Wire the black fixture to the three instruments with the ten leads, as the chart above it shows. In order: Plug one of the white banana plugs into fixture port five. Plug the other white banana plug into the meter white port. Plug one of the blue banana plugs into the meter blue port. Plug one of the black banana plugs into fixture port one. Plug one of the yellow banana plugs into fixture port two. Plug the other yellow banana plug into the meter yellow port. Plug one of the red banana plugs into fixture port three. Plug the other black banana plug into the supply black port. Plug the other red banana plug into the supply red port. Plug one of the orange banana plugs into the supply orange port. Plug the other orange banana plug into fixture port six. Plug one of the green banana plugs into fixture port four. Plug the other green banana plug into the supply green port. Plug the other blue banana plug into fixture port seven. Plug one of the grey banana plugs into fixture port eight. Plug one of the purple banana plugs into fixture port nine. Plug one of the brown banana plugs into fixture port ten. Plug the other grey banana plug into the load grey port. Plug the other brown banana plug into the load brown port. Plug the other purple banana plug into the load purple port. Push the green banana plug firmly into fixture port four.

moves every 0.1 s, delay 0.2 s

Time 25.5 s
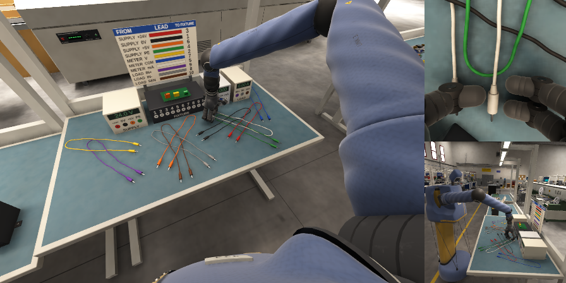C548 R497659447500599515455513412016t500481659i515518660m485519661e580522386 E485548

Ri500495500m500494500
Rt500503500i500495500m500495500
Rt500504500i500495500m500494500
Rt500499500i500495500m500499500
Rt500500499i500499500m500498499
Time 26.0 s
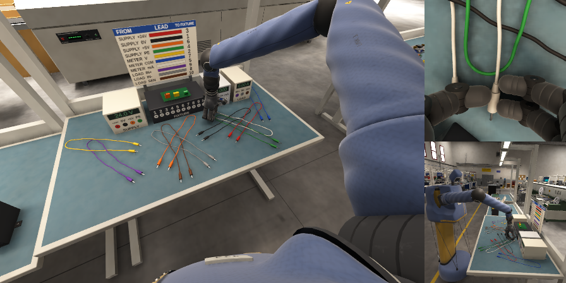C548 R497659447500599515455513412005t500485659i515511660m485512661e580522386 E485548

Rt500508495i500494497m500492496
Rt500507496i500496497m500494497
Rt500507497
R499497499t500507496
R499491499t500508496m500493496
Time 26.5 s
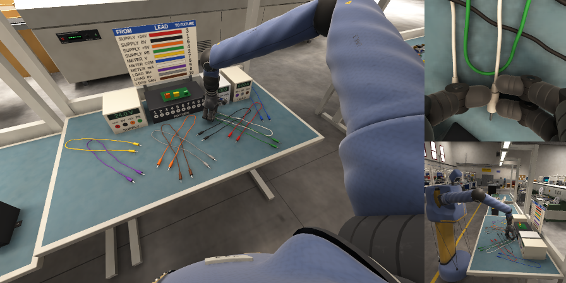C548 R497659447500599515455513412004t500484659i515509660m485512661e580522386 E485548

R499482499500501500500i500495497
R499468499500503500500
R499457498499505500500t500509495m500492496e501478494
R494450494499508500500
R487450488498511501500t500510494i500494496m500491495
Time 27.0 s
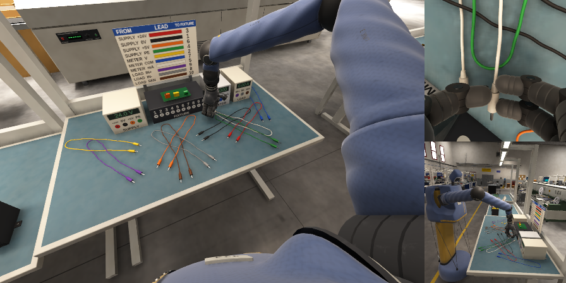C548 R496644446500599514450512414003t500485659i515509660m485512661e582516384 E485548

R476460478497513501500
R468472470497514501500
R461485464497515502500t500511494i500493496m500490495e478497503
R459494463497516502500e477502505
R458501463497516502500t500512493i500492495m500489494e475508507
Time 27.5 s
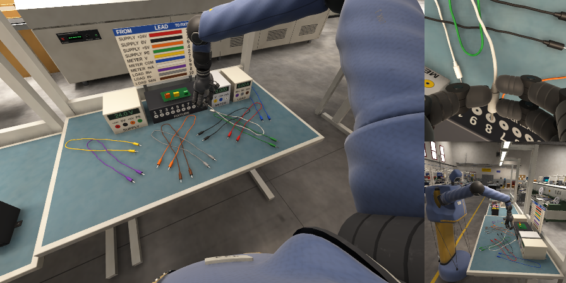C548 R482629433500600510430507429003t500485659i515509660m485512661e577507383 E485548

R457505466498515503500e474513508
R459517477498513503500t500513492i500491495m500488493e472519509
R463527490498512502500
R472532503499509502500
R483530511500507502500t500514491i500490494m500487493
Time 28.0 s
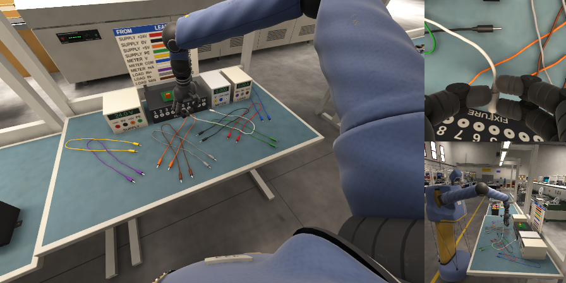C548 R462636421499600506415502447003t500485659i515509660m485512661e562514387 E485548

R492522512
R496513508500501501500t500515490i500489493m500486492
R497504503
hold
Rt500516489i500488492m500485491
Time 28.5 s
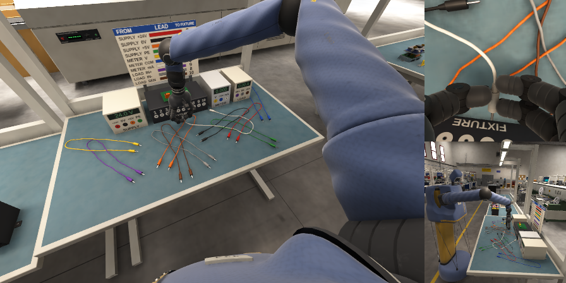C548 R457647426497600506412500453003t500485659i515509660m485512661e556523389 E485548

R500499499
Rt500517489i500487492m500484491
hold
Rt500518488m500484490
hold
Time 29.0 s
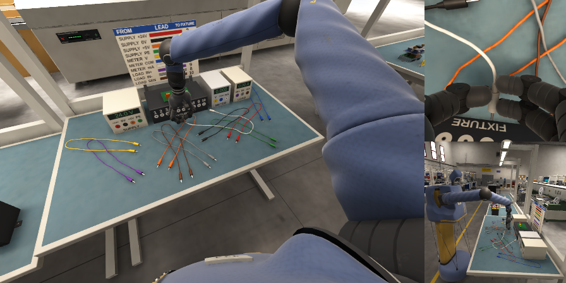C548 R457647426497600506412500453003t500485660i515509660m485512661e557523389 E485548

Rt500519487i500486491m500483490
R500499499
hold
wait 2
R498498500500501500500
R497498502
